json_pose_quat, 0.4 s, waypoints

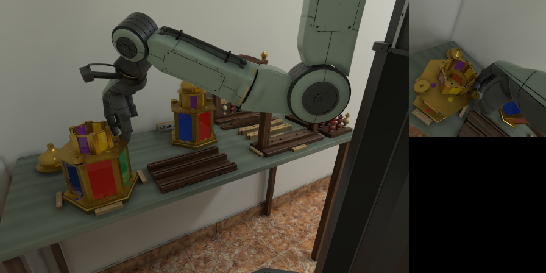R 500 -76 159, -1 1 -100, 70 -71 -1, 31, tips 19 31 148, 31 81 149, 8 81 150, -13 48 80. Base. Camera 201 469 423, 14 -89 -43, -99 -15 -1
{"arm": {"position": [0.500, -0.076, 0.159], "rotation": [0.006, -0.925, -0.380, 0.002], "gripper": 0.031, "thumb": [0.019, 0.031, 0.148], "index": [0.031, 0.081, 0.149], "middle": [0.008, 0.081, 0.150], "ring": [-0.013, 0.048, 0.080]}, "base": [0.000, 0.000, 0.000]}

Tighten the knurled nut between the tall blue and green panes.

{"arm": {"position": [0.500, -0.075, 0.151], "rotation": [0.006, -0.920, -0.392, 0.002], "thumb": [0.019, 0.031, 0.149], "middle": [0.008, 0.081, 0.149]}}
